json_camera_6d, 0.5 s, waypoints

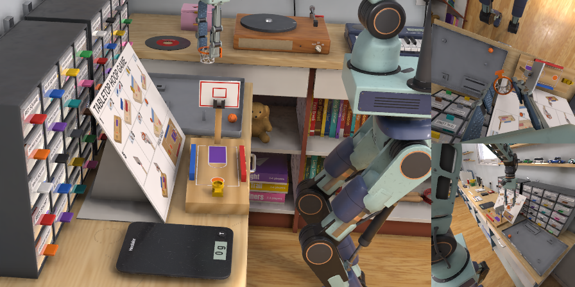R -19 -249 1672, -4 88 48, 52 43 -74, 48. Base. Camera 795, 4 -89 -45
{"arm": {"position": [-0.019, -0.249, 1.672], "rotation": [0.855, -0.216, 0.471, 0.517, 0.427, -0.742], "gripper": 0.048}, "base": [0.000, 0.000, 0.000]}

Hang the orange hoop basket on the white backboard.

{"arm": {"position": [0.003, -0.210, 1.566], "rotation": [0.365, -0.434, 0.824, 0.930, 0.209, -0.302], "gripper": 0.039}, "base": [0.000, 0.000, 0.000]}
